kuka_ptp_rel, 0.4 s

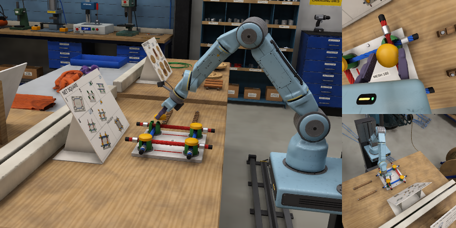R joints -1 33 -18 108 74 13 101, 650 -125 104, 60 -10 -79, -17 -99 0, 51. Torso joints 522. Camera 388 1427 616, 14 -94 -31, -99 -16 4

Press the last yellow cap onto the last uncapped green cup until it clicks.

PTP_REL {A1 0.27, A2 3.41, A3 -0.03, A4 -3.57, A5 -0.20, A6 0.64, A7 0.72}
GRIP(41.7)
